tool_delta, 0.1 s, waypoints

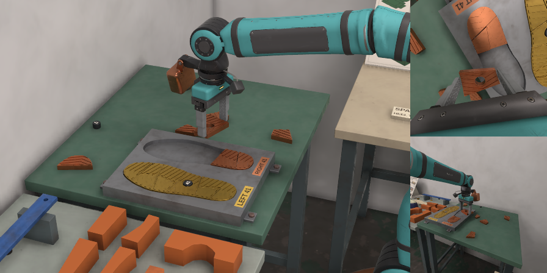R 12 845 1443, 0 100 1, -58 1 -81, 81. Camera 930, 0 52 85, 100 1 0

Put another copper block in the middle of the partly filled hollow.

R511539503499501480490
